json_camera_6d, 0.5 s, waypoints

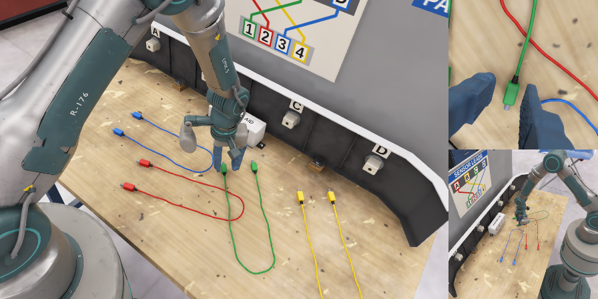R -12 45 947, -8 66 75, -99 1 -12, 33. Base. Camera 1594, 9 -66 -75
{"arm": {"position": [-0.012, 0.045, 0.947], "rotation": [0.082, 0.751, -0.655, -0.993, 0.007, -0.116], "gripper": 0.033}, "base": [0.000, 0.000, 0.000]}

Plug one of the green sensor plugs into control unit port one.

{"arm": {"position": [-0.008, 0.063, 0.967], "rotation": [0.081, 0.754, -0.651, -0.994, 0.009, -0.112], "gripper": 0.033}, "base": [0.000, 0.000, 0.000]}
